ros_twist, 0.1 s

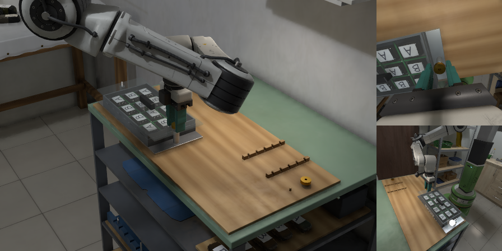R 675 181 77, 0 0 -100, 8 -100 0, 33. Base. Camera 73 -993 871, 41 75 -52, 88 -47 1

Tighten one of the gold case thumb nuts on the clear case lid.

twist: {linear: {x: 0.003, y: -0.002, z: 0.002}, angular: {x: -0.01, y: -0.01, z: 2.04}}
gripper: {position: 0.033}
cmd_vel: {linear: {x: 0.000, y: 0.000}, angular: {z: 0.00}}
